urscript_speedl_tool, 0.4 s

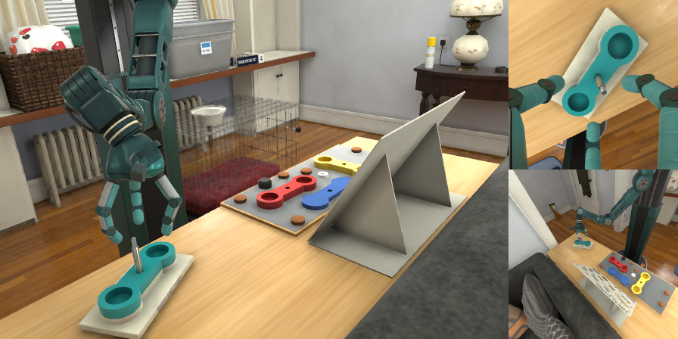R -215 356 626, -3 99 -13, -98 -1 18, 76, tips 0 -47 152, 40 23 153, -40 23 152. Base. Camera 490, -2 38 92, 100 5 0

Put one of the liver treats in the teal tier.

speedl(in_tool([-0.156, -0.201, -0.070, 0.14, 0.83, -0.68]), a=5)
rq_move(156)
set_thumb([0.000, 0.017, -0.002])
set_index([-0.016, -0.011, -0.002])
set_middle([0.016, -0.011, -0.002])
set_base([0.000, 0.000, 0.000])
